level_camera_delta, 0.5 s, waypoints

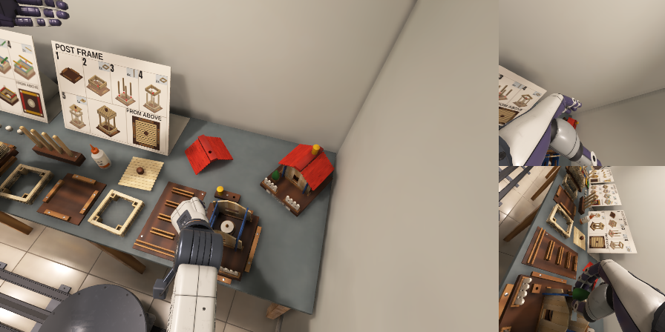R -102 626 240, 28 91 30, -73 0 68, 20, tips 15 28 124, 24 63 125, 6 63 125, -10 41 61, -22 41 55. L -366 224 475, 94 -1 -35, -33 -33 -88, 96, tips 15 12 123, 21 -106 124, 4 -106 125, -13 -107 122, -28 -104 102. Base. Camera 766, 2 83 55, 100 -3 0

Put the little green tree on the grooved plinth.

R484554469500478501485t500504499i500498499m500498500r500500500l500500500 L500500500 B500500500
